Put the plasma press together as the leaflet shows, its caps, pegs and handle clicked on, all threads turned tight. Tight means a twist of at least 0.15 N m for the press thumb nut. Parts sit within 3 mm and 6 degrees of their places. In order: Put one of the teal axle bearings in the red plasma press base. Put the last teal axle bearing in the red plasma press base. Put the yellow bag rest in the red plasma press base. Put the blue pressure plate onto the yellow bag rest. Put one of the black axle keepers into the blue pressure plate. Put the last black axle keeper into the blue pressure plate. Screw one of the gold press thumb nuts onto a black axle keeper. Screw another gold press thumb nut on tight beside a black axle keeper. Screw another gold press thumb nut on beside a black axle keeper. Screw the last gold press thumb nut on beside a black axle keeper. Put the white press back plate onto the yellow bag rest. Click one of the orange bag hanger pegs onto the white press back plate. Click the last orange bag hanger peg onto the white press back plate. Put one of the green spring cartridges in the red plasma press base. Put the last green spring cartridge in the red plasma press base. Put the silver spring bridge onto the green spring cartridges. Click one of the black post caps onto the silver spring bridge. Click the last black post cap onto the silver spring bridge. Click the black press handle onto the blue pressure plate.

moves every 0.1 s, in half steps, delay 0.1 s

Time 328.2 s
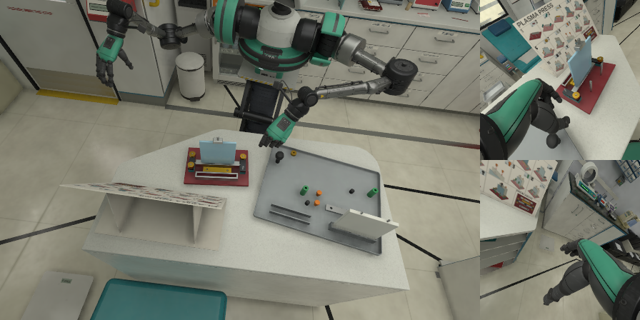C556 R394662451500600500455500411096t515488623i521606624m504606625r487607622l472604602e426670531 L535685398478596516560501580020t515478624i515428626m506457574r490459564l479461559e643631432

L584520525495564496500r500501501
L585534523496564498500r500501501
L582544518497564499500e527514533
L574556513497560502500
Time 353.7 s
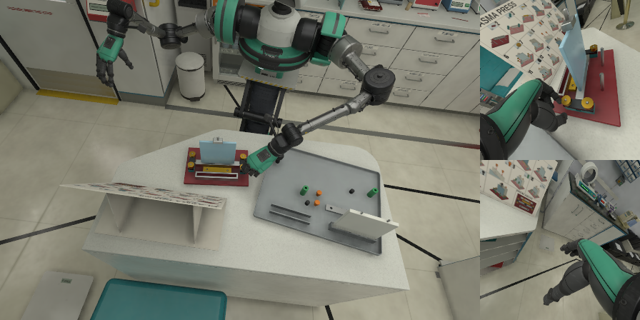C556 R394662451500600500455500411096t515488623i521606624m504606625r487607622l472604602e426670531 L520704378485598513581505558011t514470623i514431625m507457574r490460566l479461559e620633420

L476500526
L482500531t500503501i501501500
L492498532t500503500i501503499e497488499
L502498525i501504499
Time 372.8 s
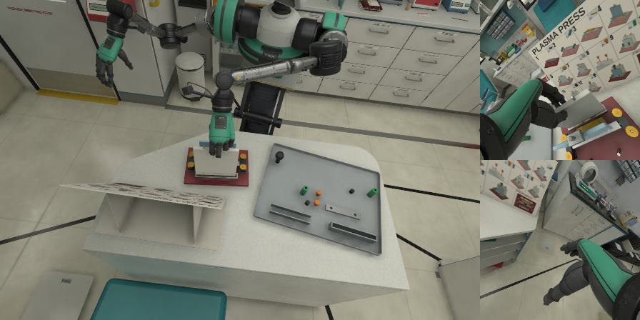C556 R393662451500600500455500411096t515488623i521606624m504606625r487607622l472604602e426669532 L489668372500600500499500600007t515465624i524443625m506443625r490457556l478458551e570613425

L501504502
L503502501
L506502501
L511500502
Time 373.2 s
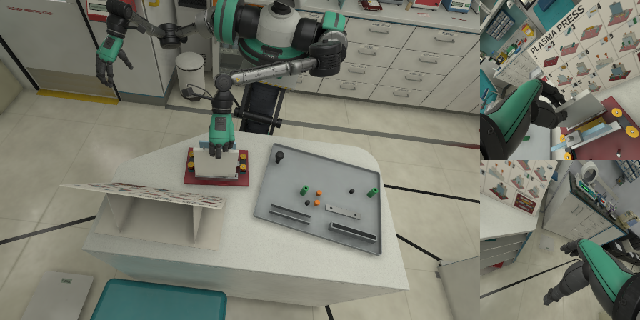C556 R393662451500600500455500411096t515488623i521606624m504606625r487607622l472604602e426669532 L489670372500600500499500600007t515465624i524443625m506443625r490457556l478458551e570614425

L516498502
L519496499
L517496501
L511500502
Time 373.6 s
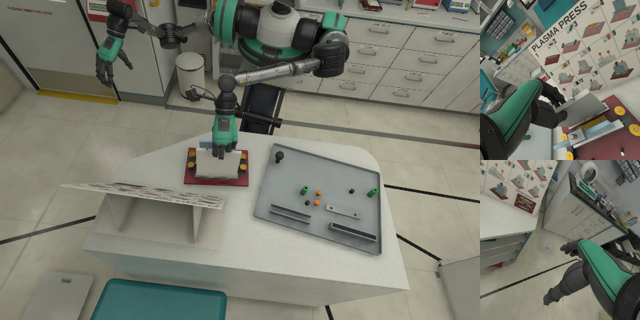C556 R393663451500600500455500411096t515488623i521606624m504606625r487607622l472604602e426669532 L491670372500600500499500600007t515465624i524443625m506443625r490457556l478458551e573613424

L504502502
L496504501
L490504499
L487502502
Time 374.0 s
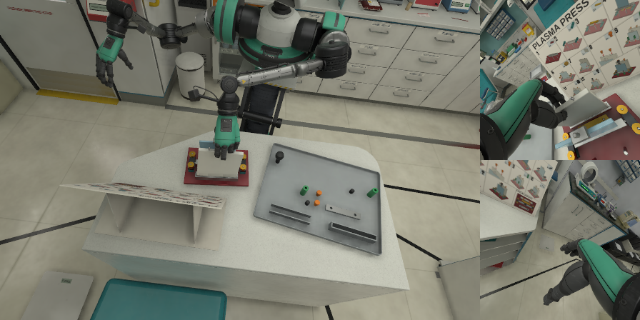C556 R393662451500600500455500411096t515488623i521606624m504606625r487607622l472604602e426669532 L493671372499600500499500600007t515465624i524443625m506442625r490457556l478458551e574614423

L487500502
hold
L498498501
hold
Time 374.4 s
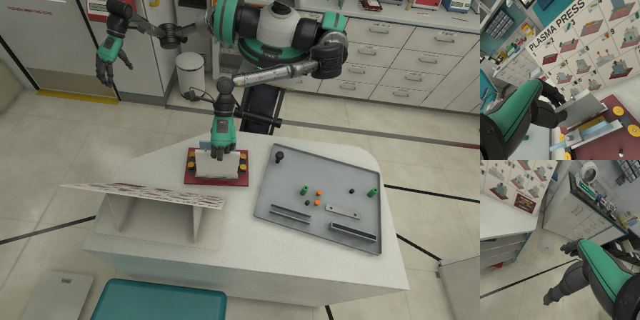C556 R393663451500600500455500411096t515488623i521606624m504606625r487607622l472604602e426669532 L490672372500600500499500600007t515465624i524443625m506443625r490457556l478458551e571615424

hold
L498502501
L495508503499500498500e493500504
L497510502e489502502
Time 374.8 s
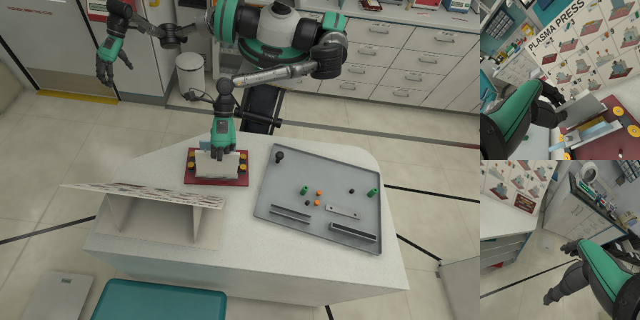C556 R393662451500600500455500411096t515488623i521606624m504606625r487607622l472604602e426669532 L489673372500600500499500600007t515465624i524443625m506443625r490457556l478458551e571615424

L500508500e493502500
hold
L502500503
hold
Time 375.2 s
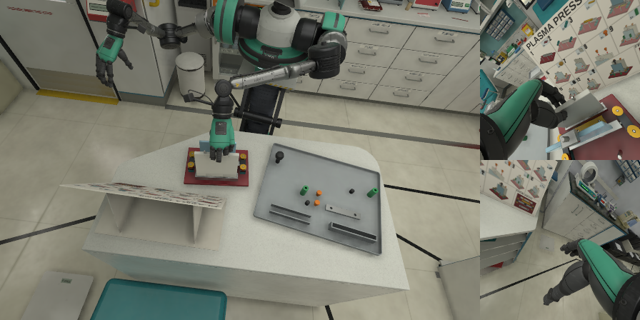C556 R393662451500600500455500411096t515488623i521606624m504606625r487607622l472604602e426670531 L489675372500600499499501600007t515465624i524443625m506443625r490457556l478458551e570615424

hold
Lt501487496i498506498m500506497
L500496500t500496499i499502499m500502499
Lt500501500i500499500m500499500
L500494500t500501500i501499500m500499500
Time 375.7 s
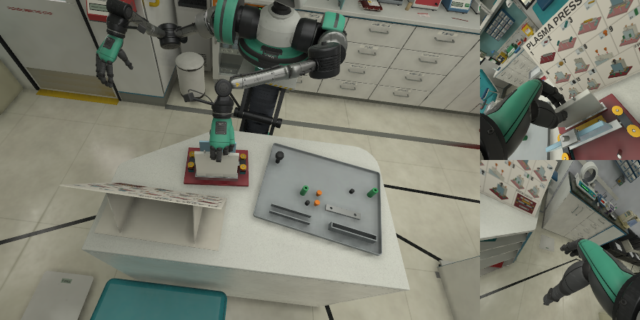C556 R393663451500600500455500411096t515488623i521606624m504606625r487607622l472604602e426670531 L489675372500600499499501600008t515465624i523442625m506442625r490457556l478458551e570615424

L501488502t500502500i501498500m500498500
L501478502t500502500i500498500m500498500
L503466501t500505500i500495500m500494500r500501501l500501501
L504460499i500494500m500494500r500501502l500500503
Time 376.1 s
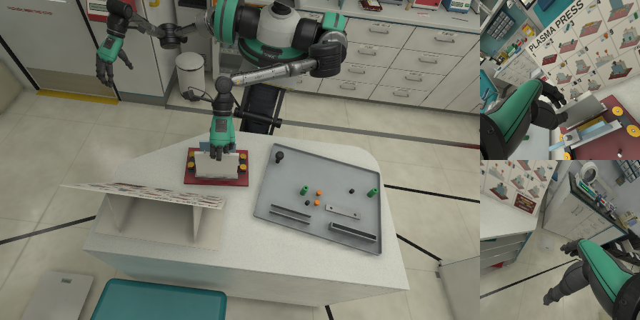C556 R393662451500600500455500411096t515488623i521606624m504606625r487607622l472604602e426670531 L489672372500600499499501600013t515468624i524440625m506440625r490457556l478458551e570614425

L512466497502500499500i500495500r500502506l500501504
L523478494r500501504l501502506
L526488495500498500500r500501506
L523492494r500501505l500500502
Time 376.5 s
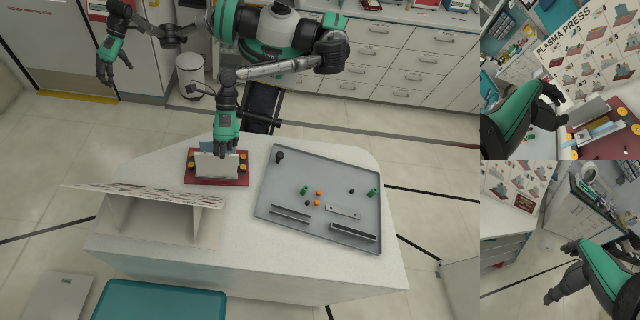C556 R393662451500600500455500411096t515488623i521606624m504606625r487607622l472604602e426670531 L492665371501600500499500600023t515472624i524434625m506434626r490459561l478459556e572612425

Lr500501503l500500502
L504498499r500500502
Lr500500501
Ll501501501
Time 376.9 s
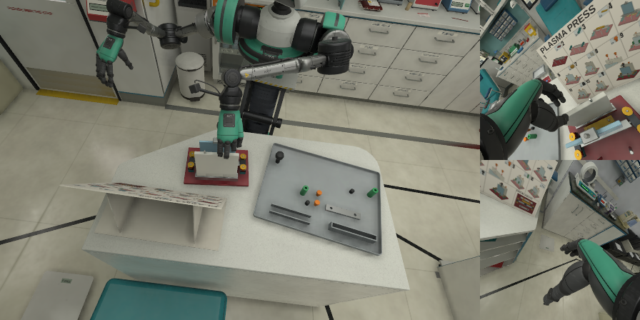C556 R393662451500600500455500411096t515488623i521606624m504606625r487607622l472604602e426670531 L495664371501600500498500600023t515472624i524434625m506434626r490460565l478460559e575611424

hold
Lt500502500i499498501m500500499
Lt500510502i498488503m499508494
Lt500524502i496476502m499521476
Lt501530500i495470499m500521461
Lt501529497i495474496m501512461
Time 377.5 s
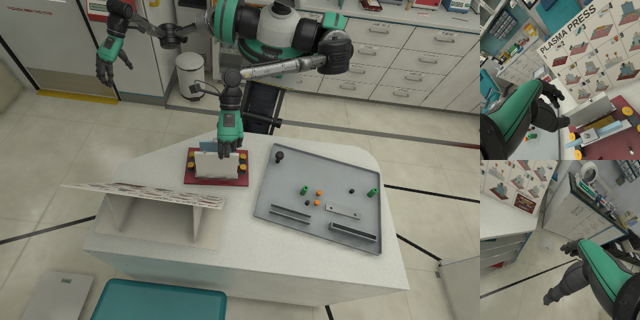C556 R393662451500600500455500411096t515488623i521606624m504606625r487607622l472604602e426670531 L495664371501600500498500600035t514483627i522420628m505445616r490460566l479461560e575611424

Li495485496m501502476
Lm500500490
Lm500499496
hold
